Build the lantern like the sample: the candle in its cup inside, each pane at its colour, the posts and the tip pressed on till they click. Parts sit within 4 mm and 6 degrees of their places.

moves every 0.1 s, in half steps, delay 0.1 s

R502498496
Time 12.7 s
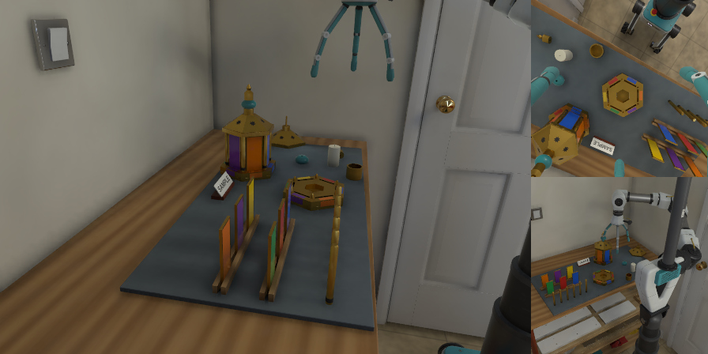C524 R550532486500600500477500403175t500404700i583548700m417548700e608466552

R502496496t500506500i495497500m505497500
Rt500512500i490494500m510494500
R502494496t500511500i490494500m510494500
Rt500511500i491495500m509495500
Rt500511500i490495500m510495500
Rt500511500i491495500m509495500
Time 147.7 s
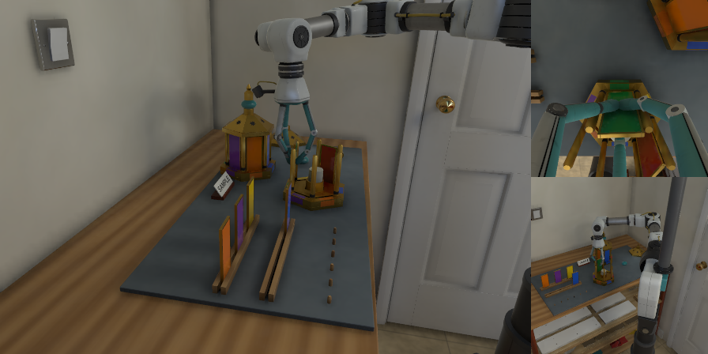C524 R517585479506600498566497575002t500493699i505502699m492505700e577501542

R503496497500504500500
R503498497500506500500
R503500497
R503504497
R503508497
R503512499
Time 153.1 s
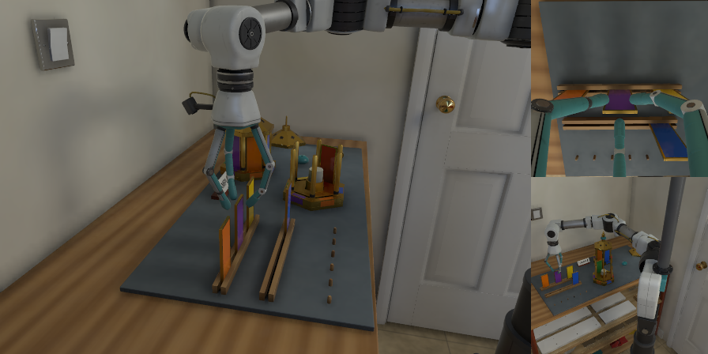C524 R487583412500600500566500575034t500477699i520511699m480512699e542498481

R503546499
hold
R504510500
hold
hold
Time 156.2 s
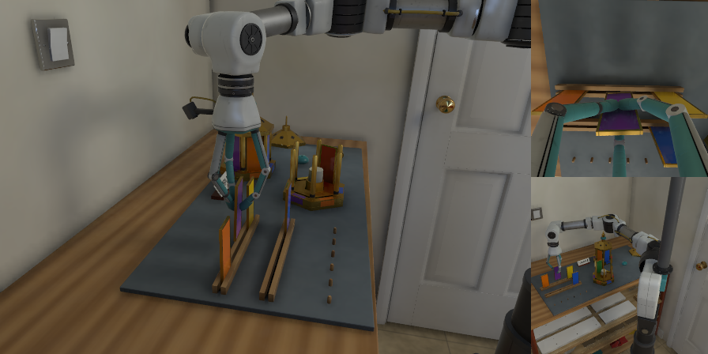C524 R487580412500600500563500578003t500492699i505501699m491505699e542497482

R524388530503452497500
R533410548503448497500
R544440564502448496500i493499497
R552462578502450495500
R561482593502450495500
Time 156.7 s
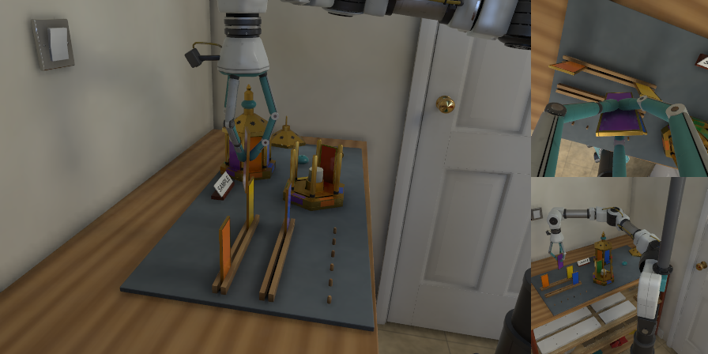C524 R491560418501600502535498594003t500492699i505501699m491505699e545487488

R571494606502450495500
R574502612502448496500
R577504616501448494500i493500498
R578506614501448494500e557518611
R574510608501450494500e561518604
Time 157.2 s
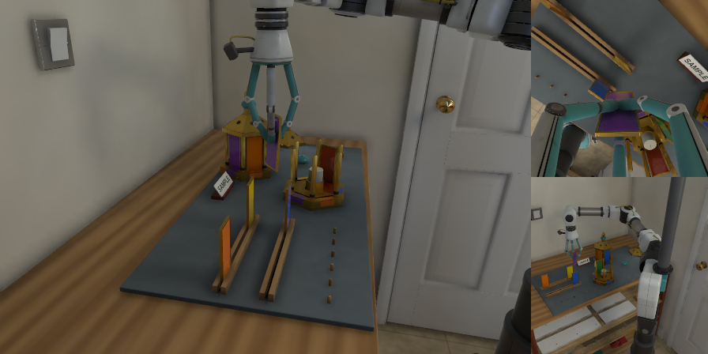C524 R505558439503600504500496600003t500492699i505501698m491505699e552488511

R568518598501456494500e558518590
R559532584502462495500
R548560568502474496500
R538588552
R529600537
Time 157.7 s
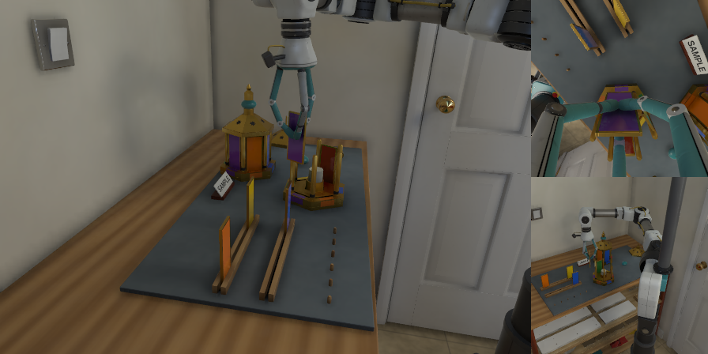C524 R517564459505600505471497596003t500493699i505502698m491505699e564492529

R522594525
R517580516
R516566514
R514542508
R509522504
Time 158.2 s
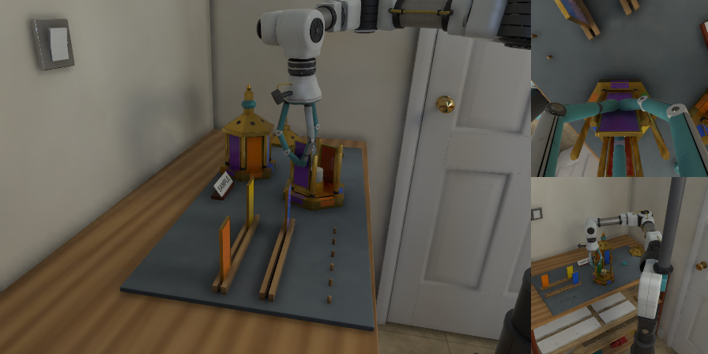C524 R522582465505600505468496595003t500493699i505502698m491505699e568498533

hold
hold
hold
R503496499i493501499m510493496
R501496498
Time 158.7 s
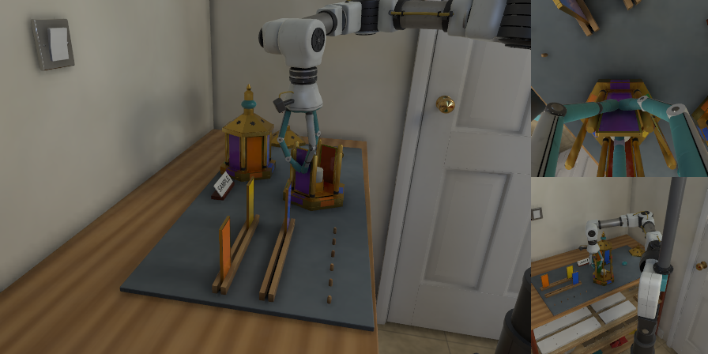C524 R522585465505600505468497595003t500493699i505502698m491505699e568499534

R499496497
R499498497i493497497m509495496
R501502498
R501506498
R503510499
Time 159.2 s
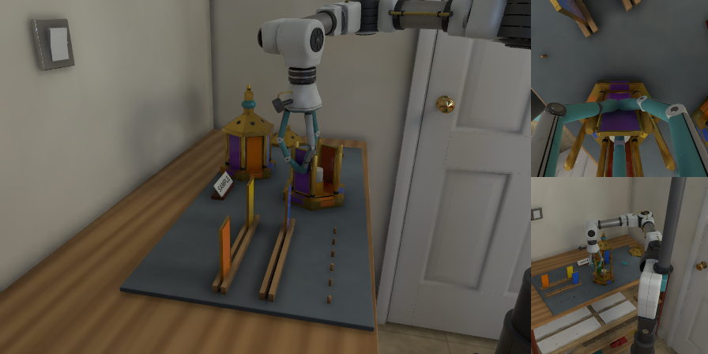C524 R522585465505600505469497595003t500492699i505501699m491505699e568499534

R503514499
R503514499
R503514499
R503512499
R503508499
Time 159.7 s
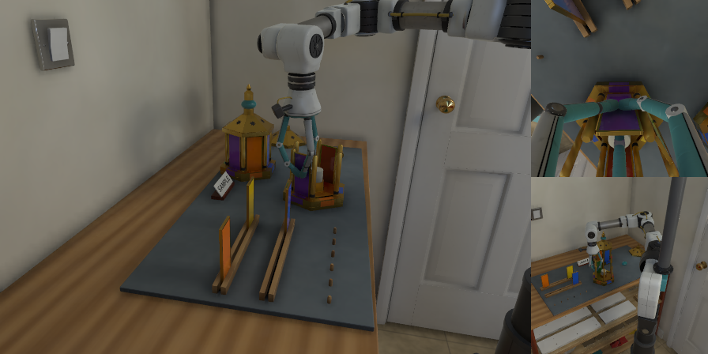C524 R522589465505600505468497595003t500492699i505501699m491505699e568500533

R503504499
hold
hold
hold
hold
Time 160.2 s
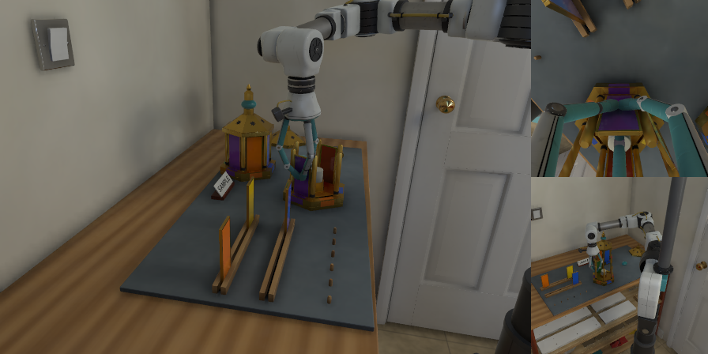C524 R522590465505600505468497595003t500492699i505501699m491505699e567500533

Rt500502499i497499499m505497498
Rt500501500i500500501m500500501
Rt500499500i501501500m499500500
Rt500498500i501501500m499501500
Rt500497500i502501499m499501499
Rt500497500i502502500m498501500
Rt500492500i509506500m493504500
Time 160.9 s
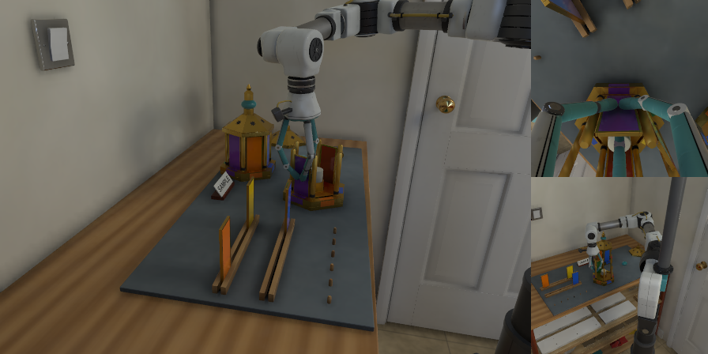C524 R522590465505600505468497595008t500489699i507502699m489506700e567500533

Rt500488501i512508501m491505500
hold
Ri505504500
Ri502502500
hold
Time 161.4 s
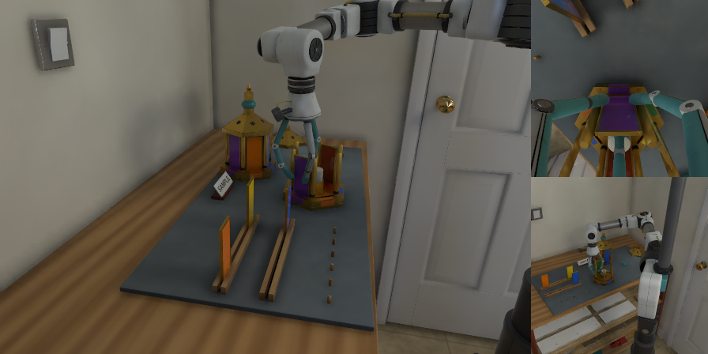C524 R522590465505600505468497595033t500477700i520511699m480512700e567500533

R503482499
R503456499
R502422496
R499388493e505472502
R490380482500514500500e493468490
R476390470500540504500e483468479
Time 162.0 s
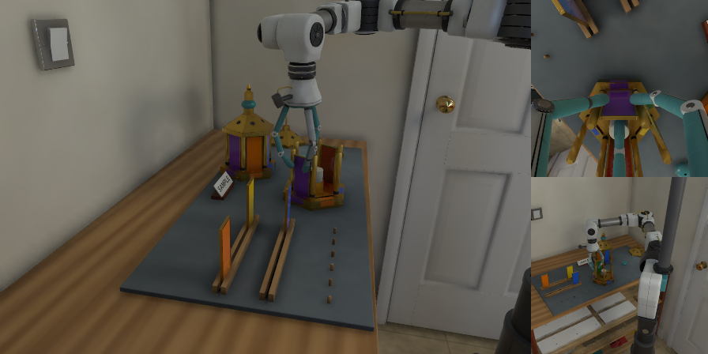C524 R521581465505600505469497595034t500477700i520511699m480512700e568498534

R461422454500564504500e469474462
R447454441499578506500
R438484428499580506500
R429506420499576506500
R424520415499572506500
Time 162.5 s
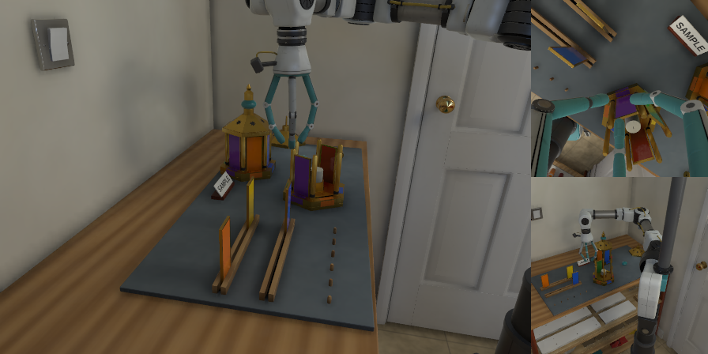C524 R513566456504600503507497600034t500477700i520511699m480512700e562492526

R423526413499570506500
R424530415497570507500
R428532417497568507500
R440542434498554505500
R462560457498534504500e478520451
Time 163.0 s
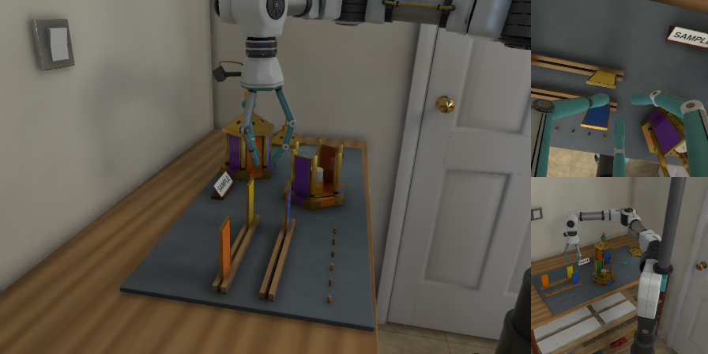C524 R497571439502600501554498584034t500477700i520511699m480512700e551493508

R485576480
R498584495
R503580499
R503568499
R503548499
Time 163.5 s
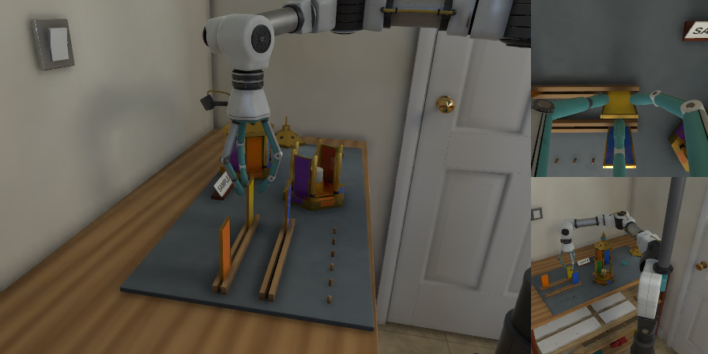C524 R491586434501600500566499575034t500477700i520511699m480512700e548498501

hold
hold
hold
hold
Rt500504500i498499500m503499500
R505498498t500506500i496498500m505498500
